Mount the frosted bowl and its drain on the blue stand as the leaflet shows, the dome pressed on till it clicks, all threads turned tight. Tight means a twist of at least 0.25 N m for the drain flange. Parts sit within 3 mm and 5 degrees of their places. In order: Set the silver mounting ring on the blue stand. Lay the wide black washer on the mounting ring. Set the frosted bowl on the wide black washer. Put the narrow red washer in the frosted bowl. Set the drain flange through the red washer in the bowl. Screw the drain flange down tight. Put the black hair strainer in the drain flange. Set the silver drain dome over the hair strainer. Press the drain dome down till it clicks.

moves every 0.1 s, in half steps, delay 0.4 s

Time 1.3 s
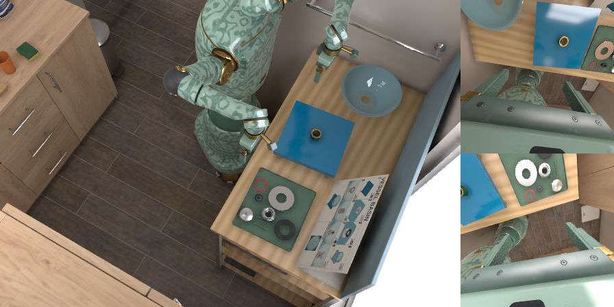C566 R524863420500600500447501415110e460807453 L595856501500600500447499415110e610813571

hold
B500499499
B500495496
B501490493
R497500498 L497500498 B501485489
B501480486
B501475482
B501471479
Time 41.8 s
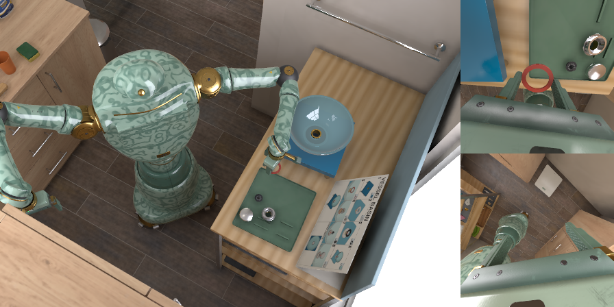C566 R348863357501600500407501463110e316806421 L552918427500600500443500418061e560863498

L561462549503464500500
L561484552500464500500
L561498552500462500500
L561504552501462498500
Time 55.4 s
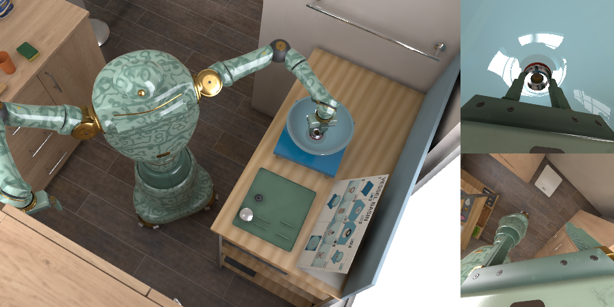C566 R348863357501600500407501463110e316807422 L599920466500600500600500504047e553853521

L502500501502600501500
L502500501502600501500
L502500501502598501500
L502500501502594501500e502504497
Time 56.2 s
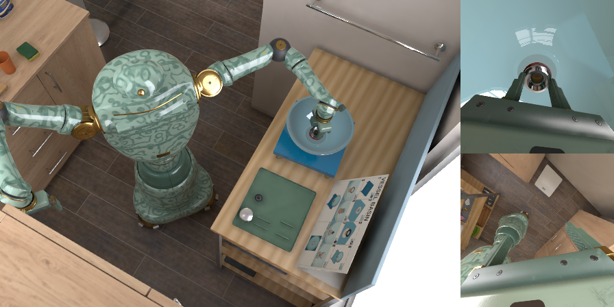C566 R348863357501600500407501463110e316807421 L599920466501600499511499401047e552851521

L502500501503500500510
hold
hold
hold
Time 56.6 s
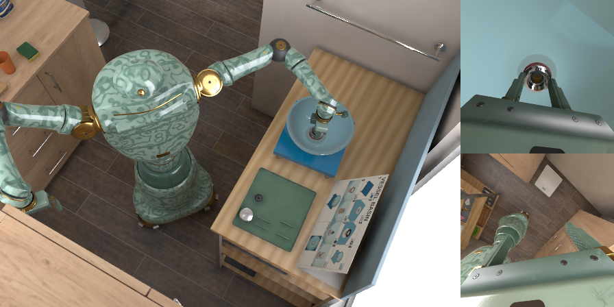C566 R348863357501600500407501463110e316807421 L599920466500600499484499401047e552852521

L500500500500474500500
L500500500500432500500
L500500500500402500500
L499498502500392500500
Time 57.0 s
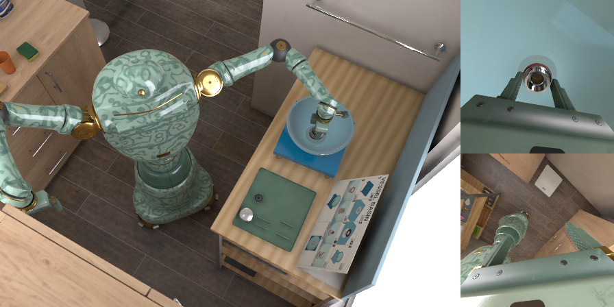C566 R348863357501600500407501463110e316807421 L599920466500600500484500401057e553852521

L499498502500390500500
L499498502500392497500e500508503
L500500500500390497500
L498500499500390500500
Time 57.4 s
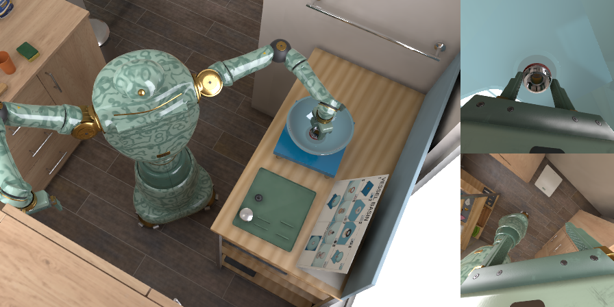C566 R348863357501600500407501463110e316807421 L599920466500600500536500407057e553852520

L500500500500390500500
L500498500498392499500
L499498502498392499500
L499500502500392500500
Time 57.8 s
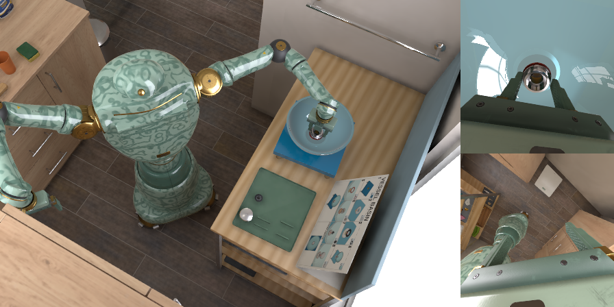C566 R348863357501600500407501463110e316806421 L599920466500600500593500463057e553853521

L500500500500392500500e501508498
L500500500500392500500
L500498500500392500500
L500498500501392498500
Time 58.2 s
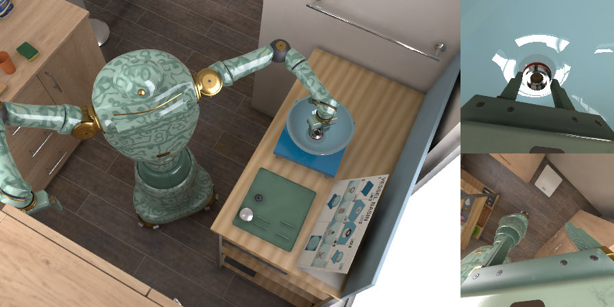C566 R348863357501600500407501463110e316806421 L599920466500600500591500541057e553853521

L500498500501392498500
L500500500500390500500
L500500500498392499500e499508504
L499500502498392499500
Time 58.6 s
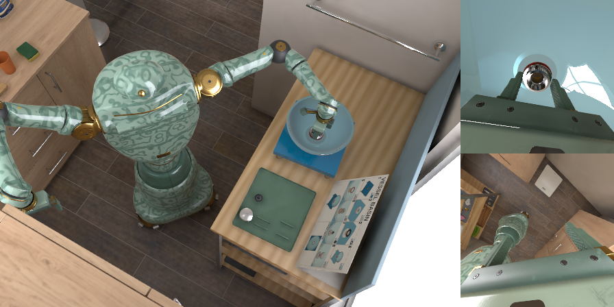C566 R348863357501600500407501463110e316807422 L599920466500600500533500594057e553854521

L497498500500392500500
L499500502500392500500
L501498498500392500500
L500498500500390500500
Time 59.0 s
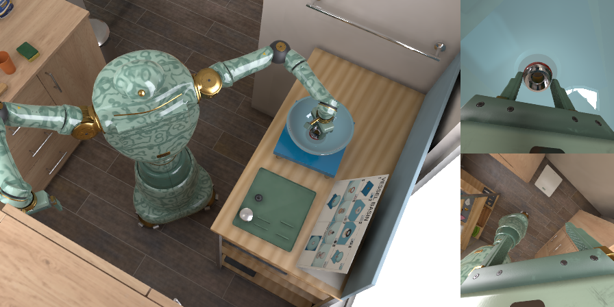C566 R348863357501600500407501463110e316807422 L599920466500600500454500589057e553855521

L500500500500392500500e502510501
L499500502500390500500
L498498499500392500500
L499500502500392500500
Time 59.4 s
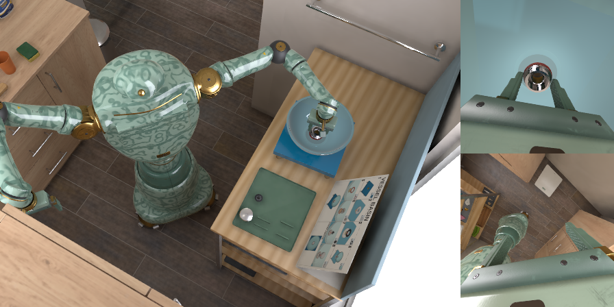C566 R348863357501600500407501463110e316807421 L599920466500600500404500528057e553855521

L500498500500414500500
L500498500500458500500
L500500500
hold
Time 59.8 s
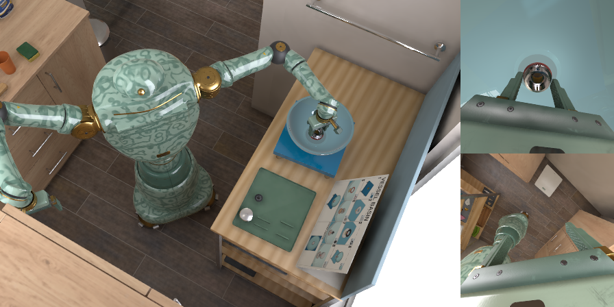C566 R348863357501600500407501463110e315806421 L599920466500600500413500450057e553856521

L500500500500502500473
hold
hold
hold
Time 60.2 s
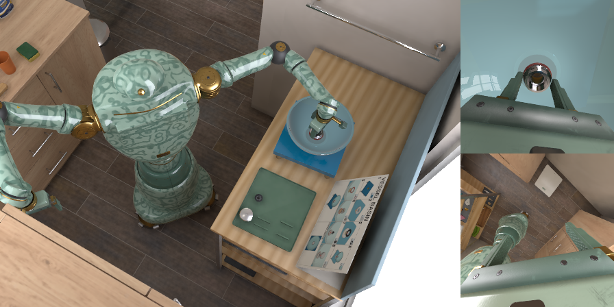C566 R348863357501600500407501463110e316806421 L599920466500600500431500427057e553856521

L500498500500524500500
L500498500500566500500
L499500502500598500500
L499500502500608500500e500500500
L500500500500608500500
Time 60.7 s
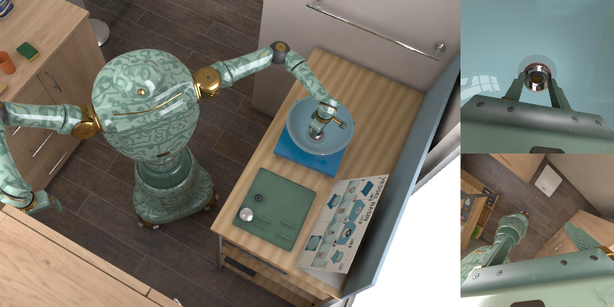C566 R348863357501600500407501463110e316806421 L599920466500600500431500428047e553856521

L502500501500610500500
L502500501500610500500
L502500501500610500500
L502500501502610501500e500502500
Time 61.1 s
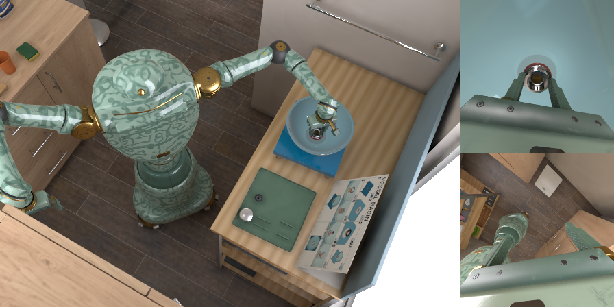C566 R348863357501600500407501463110e316806421 L599920466500600500402500482047e553856521

L502500501502608501500
L502500501502610501500
L502500501502610501500
L502500501502610501500
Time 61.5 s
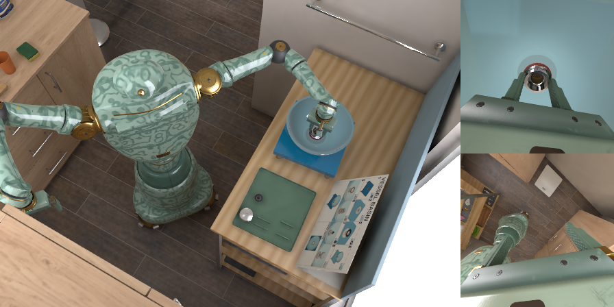C566 R348863357501600500407501463110e316807421 L599920466500600500419500559047e553855521

L502500501502610501500
L502500501501608498500e502500497
L502500501501610498500
L503500500500608500500
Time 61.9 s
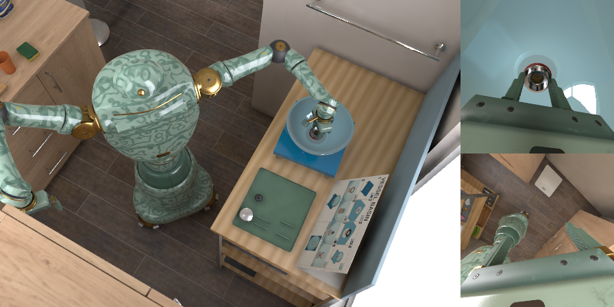C566 R348863357501600500407501463110e316807421 L599920466500600499487501599047e553854521

L503500500500610500500
L501500498500608500500e500502500
L501500498500610500500
L501500498500610500500
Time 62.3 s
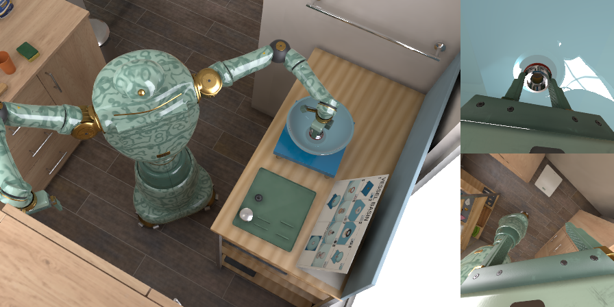C566 R348863357501600500407501463110e316807421 L599920467500600500564500577047e553854521

L500500500500610500500
L500500500500608500500
L500500500500608500500
L500500500500608500500e502502497
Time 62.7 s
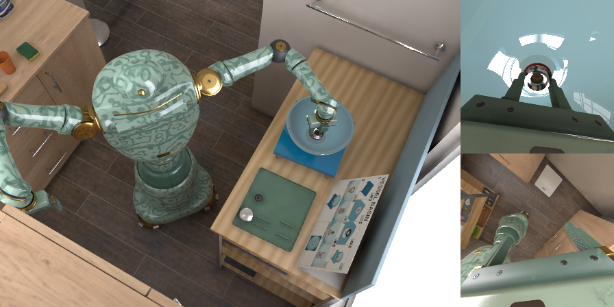C566 R348863357501600500407501463110e316807421 L599920467500600500600500507047e553853521

L500500500500610500500
L500500500500608500500
L500500500502608501500
L500500500502584501500
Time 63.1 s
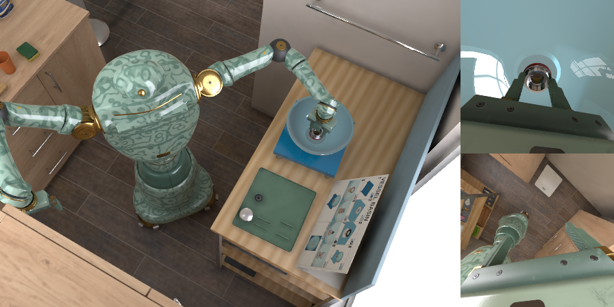C566 R348863357501600500407501463110e316807421 L599920467500600500574500432047e553852521

L500500500502542501500
hold
hold
L499500502500500500510
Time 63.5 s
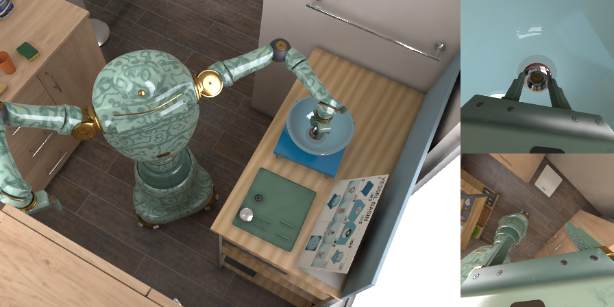C566 R348863357501600500407501463110e316807422 L599920466500600500501500400047e553851521

L499500502500500500509
hold
hold
L500500500500492500500
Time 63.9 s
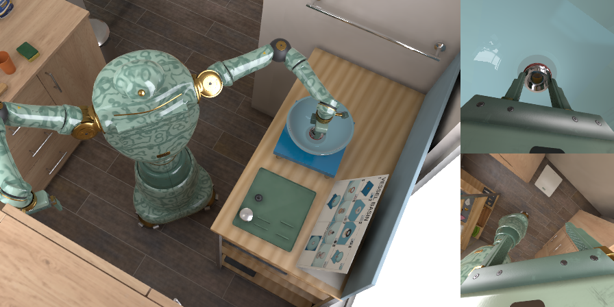C566 R348863357501600500407501463110e316807422 L599920466500600500482500402047e553851520

L500500500500454500500e502512501
L500500500501414498500
L500498500501396498500
L499500502500392500500
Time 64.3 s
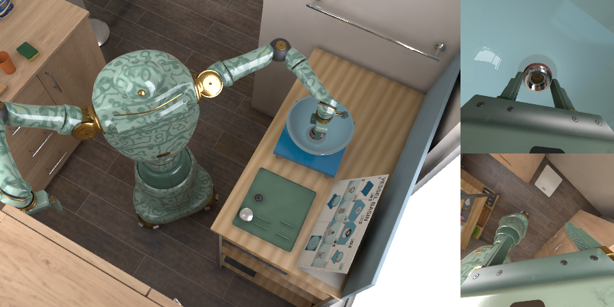C566 R348863357501600500407501463110e316807422 L599920466500600500482500402056e553851520

L500498500500390500500
L500500500500390500500
L500500500498392499500
L499500502498390499500
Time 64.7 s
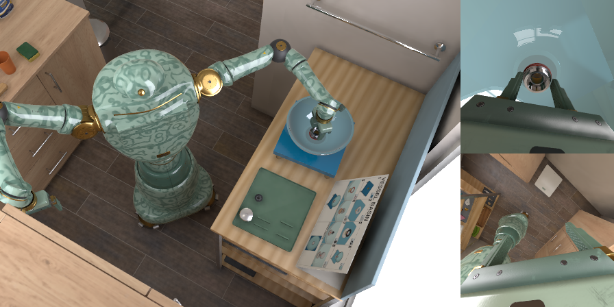C566 R348863357501600500407501463110e316806421 L599920466500600500534500406056e553853521

L499498502500392500500e499510504
L500498500500390500500
L500498500501390498500
L499500502501390498500
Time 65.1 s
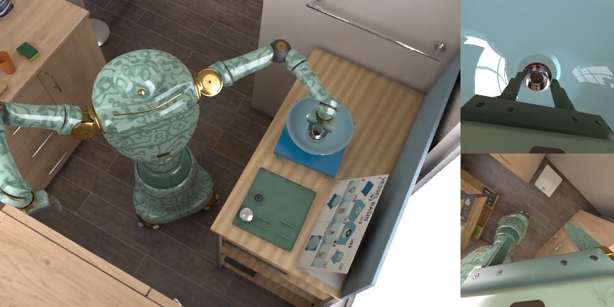C566 R348863357501600500407501463110e316807421 L599920466500600500592500461056e553853520

L498500499498392499500
L500500500498392499500
L500498500500392500500
L500498500500390500500
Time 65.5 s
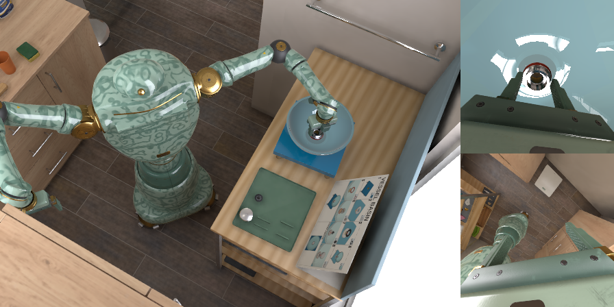C566 R348863357501600500407501463110e315806421 L599920467500600500592500540056e553854521

L500500500500392500500e501506498
L499500502500392500500
L500498500500390500500
L500498500500392500500
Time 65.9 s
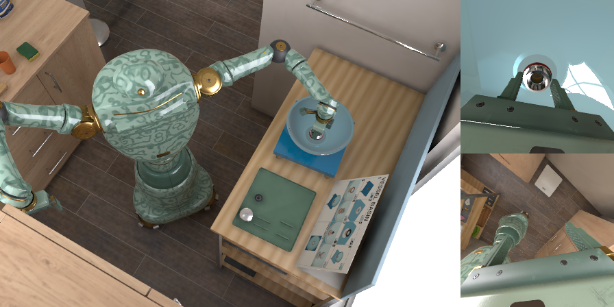C566 R348863357501600500407501463110e315806421 L599920466500600500534500594056e553854521

L499500502501390498500e500510503
L499500502501390498500
L501498498498390499500
L500500500500392500500
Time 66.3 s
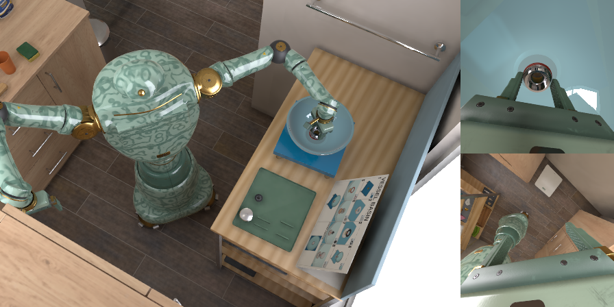C566 R348863357501600500407501463110e316807421 L599920466500600500455500590056e553855521

L500500500500392500500
L500500500500392500500
L499498502500392500500
L499498502500400500500
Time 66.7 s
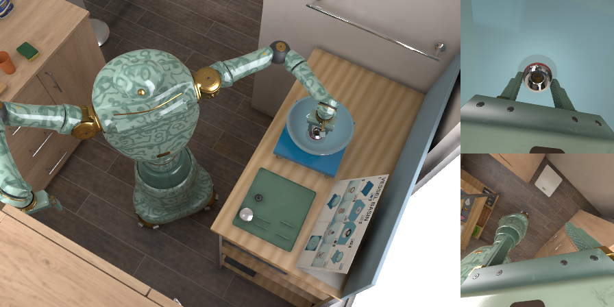C566 R348863357501600500407501463110e316806421 L599920466500600500404500529056e553856521

L500500500498436499500
L500500500500476500500
L500498500500496500500
L500498500500502500474
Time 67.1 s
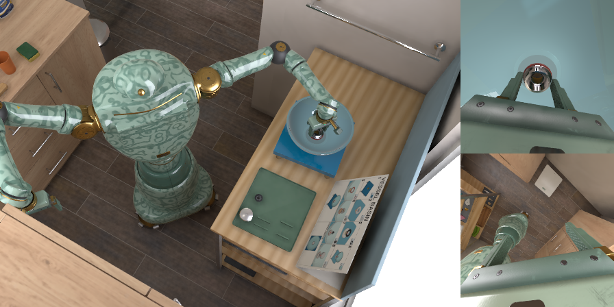C566 R348863357501600500407501463110e316806421 L599920466500600500413500451056e553856521

hold
L499500502500500500500
hold
L499500502500508500500e500510503
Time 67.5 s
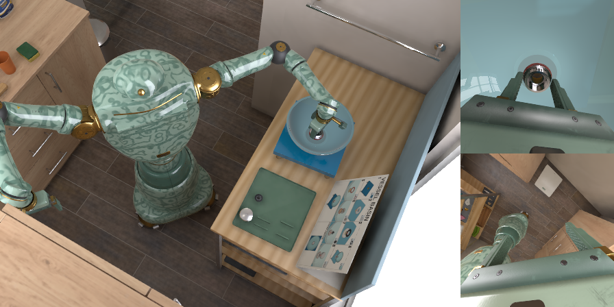C566 R348863357501600500407501463110e316806421 L599920466500600500431500428056e553856521

L499500502500546500500
L499500502500586500500
L499500502500606500500
L499500502500608500500
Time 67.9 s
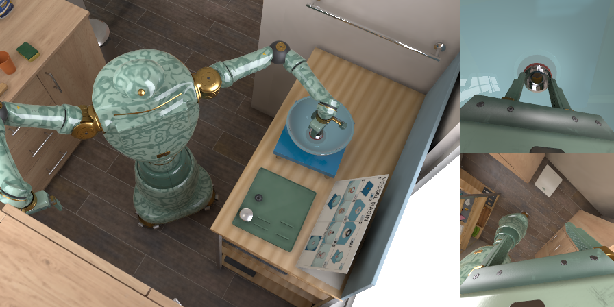C566 R348863357501600500407501463110e316806421 L599920466500600500431500428047e553856521

L500500503500610500500
L500500503502608501500
L502500501502608501500
L502500501502610501500
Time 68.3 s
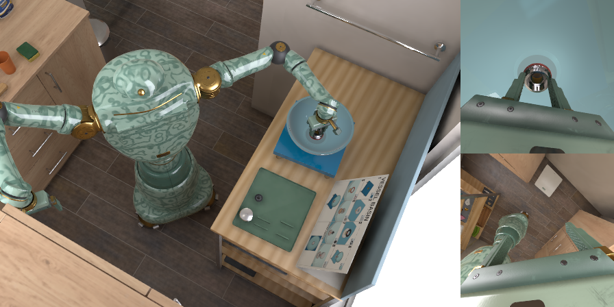C566 R348863357501600500407501463110e316806421 L599920466500600500404500473047e553856521

L502500501502608501500e501504498
L502500501502608501500
L502500501502608501500
L502502501502610501500
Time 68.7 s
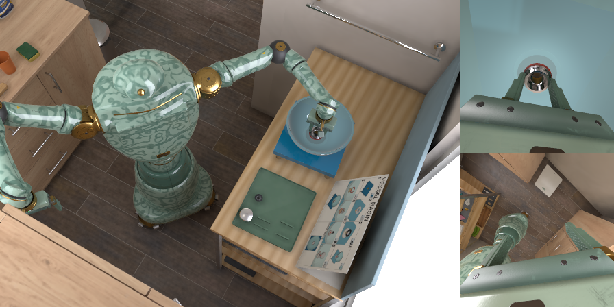C566 R348863357501600500407501463110e315806421 L599920466500600500414500552047e553855521

L502502501502608501500
L502502501503608500500
L503502500503608500500
L503502500501608498500e501504498
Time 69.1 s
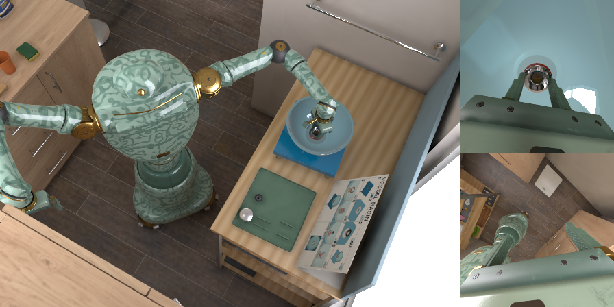C566 R348863357501600500407501463110e316806421 L598920466500600499479501598047e552855521

L503502500501610498500
L503502500500610500500
L501502498500610500500
L501502498500610500500
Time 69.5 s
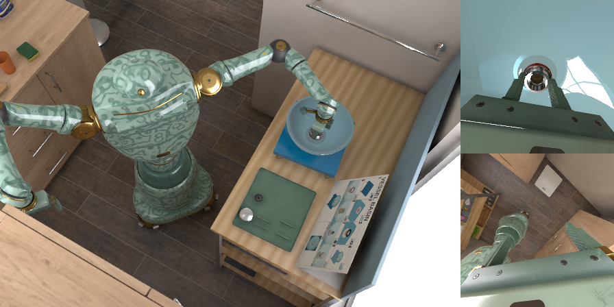C566 R348863357501600500407501463110e316806421 L599920467500600500556501583047e553853521

L501502498500610500500
L501502498500610500500e500500500
L501502498500610500500
L498502499500608500500
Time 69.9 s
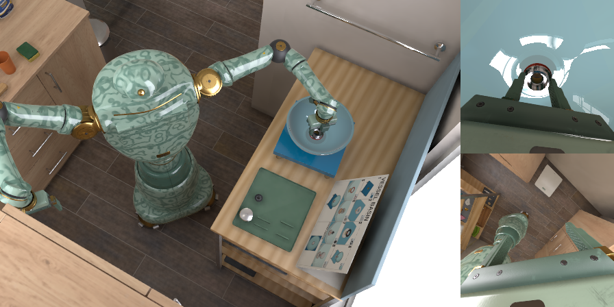C566 R348863357501600500407501463110e316807421 L599920467500600500599500516047e553853521

L498502499500608500500
L498502499500610500500
L498502499502608501500e501504498
L498502499502602501500
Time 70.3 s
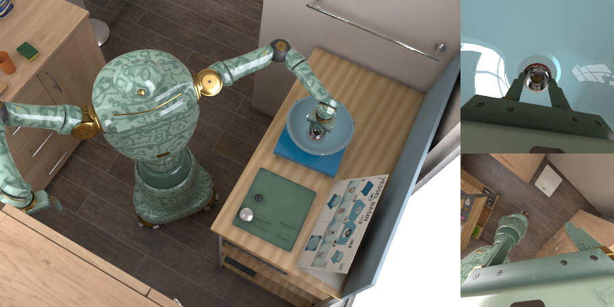C566 R348863357501600500407501463110e316807421 L599920467500600500579500439047e553853521

L498502499502564501500
L499502502502524501500
hold
hold
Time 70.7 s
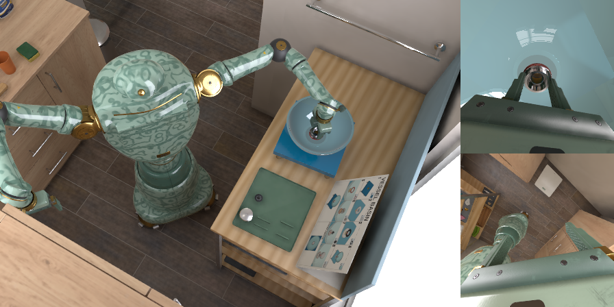C566 R348863357501600500407501463110e316806421 L599920466500600500510500401047e553852521

L499502502502500501510
hold
hold
hold
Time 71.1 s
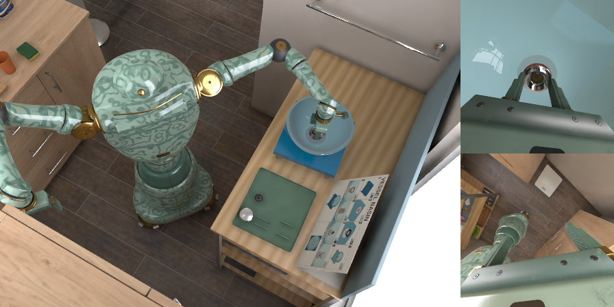C566 R348863357501600500407501463110e316806421 L599920466500600499481499402047e553852521

L498498499500492500500
L500498500500456500500
L500500500500418500500
L500500500498398499500
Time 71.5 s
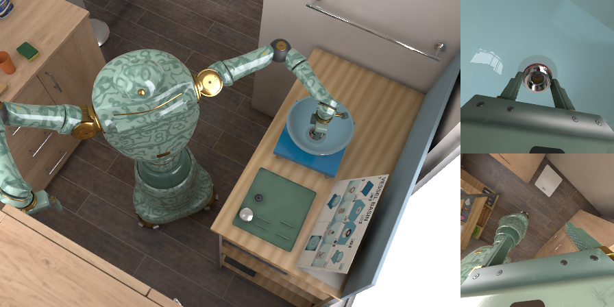C566 R348863357501600500407501463110e316806421 L599921466500600500481500402057e553852520

L500500500500396497500
L499498502501396498500e500510503
L499498502500396500500
L500498500498396499500
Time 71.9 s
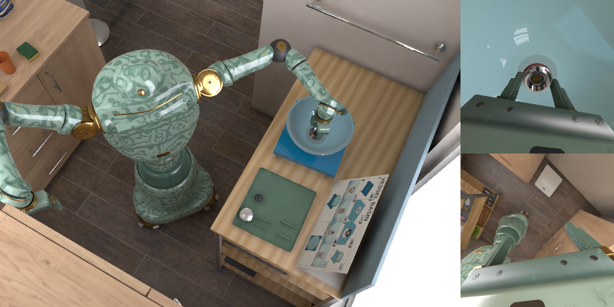C566 R348863357501600500407501463110e316806421 L599921466500600500512500401057e553852520

L500502500500398500500
L500500500500396500500
L500498500500398500500
L499498502500398500500
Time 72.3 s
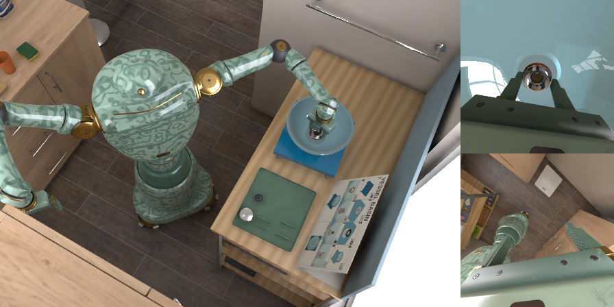C566 R348863357501600500407501463110e315806421 L599920466500600500579500439057e553853521

L499500502500398500500
L500500500500396497500e500506500
L500500500500396497500
L500498500500396500500
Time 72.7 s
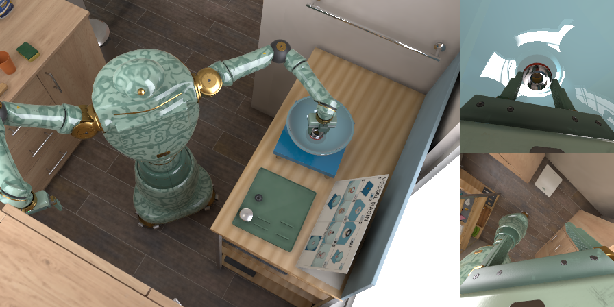C566 R348863357501600500407501463110e315806421 L599921466500600500599500511057e553853521

L500496500500396500500
L500500500500396500500
L500500500500396500500e499510504
L500500500500396500500
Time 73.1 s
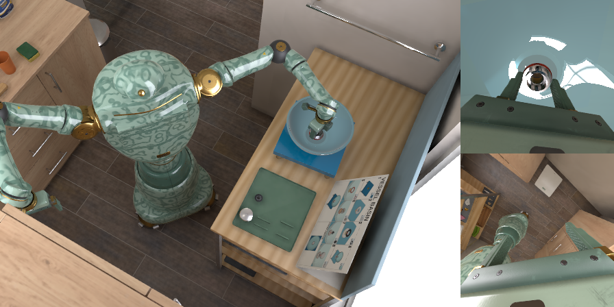C566 R348863357501600500407501463110e316807422 L599921466500600500564500577057e553854521

L500498500501396498500
L499500502501396498500
L498500499498396499500
L500500500498396499500
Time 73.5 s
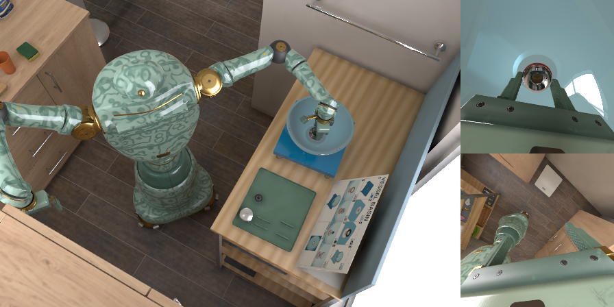C566 R348863357501600500407501463110e316807422 L599921466499600500491500600057e553855521

L499498502500396500500
L499498502500396500500
L500500500500396500500e501506498
L500500500500398500500
